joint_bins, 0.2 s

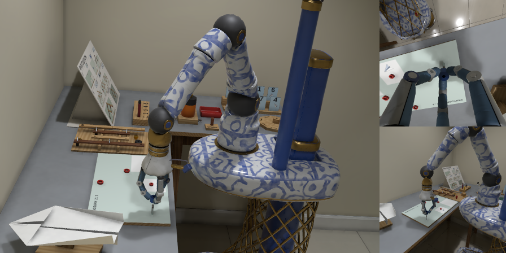R joints -59 30 -17 115 14 37 -12, 354 295 74, 0 0 -100, 70 72 0, 16, tips 0 -14 146, 15 9 146, -14 8 146. Torso joints 531. Base. Camera 420 1538 862, -11 -91 -40, -99 7 10

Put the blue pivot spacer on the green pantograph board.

129 132 130 128 129 124 127 2 128 128 128 128 128 128 128 128 128 128 128 128 128
